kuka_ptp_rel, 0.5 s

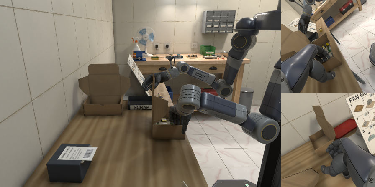R joints 46 19 -46 102 14 -51 69, 600 -197 952, 56 60 -57, 73 -68 -1, 46, tips 15 16 124, 21 77 125, 4 77 125, -13 78 121, -27 80 110. L joints 19 30 -10 82 56 -110 -78, 463 145 883, 0 -18 -98, -1 98 -18, 45, tips 14 -17 124, 21 -77 125, 4 -77 125, -13 -78 121, -27 -79 109. Torso joints 585. Base. Camera 628 901 1289, 1 -95 -32, -100 -1 -1

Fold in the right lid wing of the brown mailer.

R: PTP_REL {A1 -2.57, A2 0.42, A3 -2.14, A4 -0.06, A5 -5.31, A6 -0.21, A7 6.35}
R: GRIP(46.4)
L: PTP_REL {A1 0.07, A2 -0.72, A3 -0.38, A4 -2.22, A5 -0.82, A6 1.73, A7 -2.33}
L: GRIP(45.7)
